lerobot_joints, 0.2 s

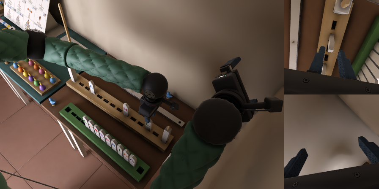R joints 14 10 11 137 14 -80 41, 705 -357 498, 95 -1 -32, -21 -77 -61, 110. L joints 53 15 -79 99 54 -94 -9, 641 -135 146, 0 -1 -100, -100 -5 0, 28. Torso joints 902. Camera 257 -351 919, 47 33 -82, 63 -78 5
{"right_j1.pos": 13.7, "right_j2.pos": 10.4, "right_j3.pos": 10.9, "right_j4.pos": 137.4, "right_j5.pos": 14.2, "right_j6.pos": -80.0, "right_j7.pos": 40.5, "right_grip.pos": 100, "left_j1.pos": 52.9, "left_j2.pos": 15.3, "left_j3.pos": -78.6, "left_j4.pos": 98.6, "left_j5.pos": 54.3, "left_j6.pos": -94.4, "left_j7.pos": -8.9, "left_grip.pos": 26, "t1.pos": 902.0}

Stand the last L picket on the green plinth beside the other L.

{"right_j1.pos": 13.7, "right_j2.pos": 10.4, "right_j3.pos": 10.8, "right_j4.pos": 137.4, "right_j5.pos": 14.2, "right_j6.pos": -80.0, "right_j7.pos": 40.5, "right_grip.pos": 100, "left_j1.pos": 51.8, "left_j2.pos": 15.1, "left_j3.pos": -79.7, "left_j4.pos": 96.7, "left_j5.pos": 52.8, "left_j6.pos": -92.7, "left_j7.pos": -9.7, "left_grip.pos": 26, "t1.pos": 901.9}
